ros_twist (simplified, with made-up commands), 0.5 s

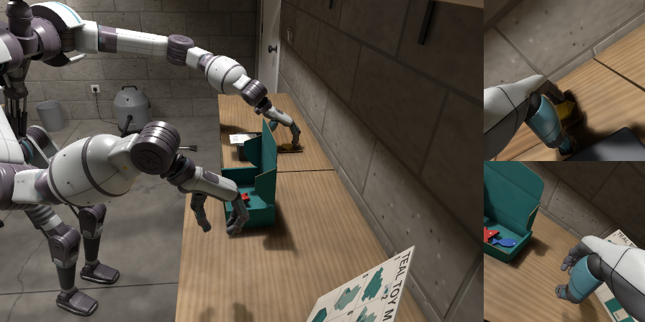R 909 -393 1029, 1 -1 -100, 94 34 1, 35, tips 22 30 153, 30 86 154, 5 85 154. L 951 325 891, 2 1 -100, -94 -34 -2, 100, tips 21 2 153, 30 -118 155, 5 -118 155. Base. Camera 1114 -966 1568, -22 83 -51, 97 26 1

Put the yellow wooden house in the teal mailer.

right_twist: {linear: {x: 0.000, y: 0.000, z: 0.000}, angular: {x: 0.00, y: 0.00, z: 0.00}}
right_gripper: {position: 0.035}
right_thumb: {thumb_x: 0.000, thumb_y: 0.000, thumb_z: 0.000}
right_index: {index_x: 0.000, index_y: 0.000, index_z: 0.000}
right_middle: {middle_x: 0.000, middle_y: 0.000, middle_z: 0.000}
left_twist: {linear: {x: 0.004, y: 0.002, z: 0.053}, angular: {x: 0.00, y: 0.00, z: 0.00}}
left_gripper: {position: 0.099}
left_thumb: {thumb_x: 0.000, thumb_y: 0.000, thumb_z: 0.000}
left_index: {index_x: 0.000, index_y: 0.000, index_z: 0.000}
left_middle: {middle_x: 0.000, middle_y: 0.000, middle_z: 0.000}
cmd_vel: {linear: {x: 0.000, y: 0.000}, angular: {z: 0.000}}
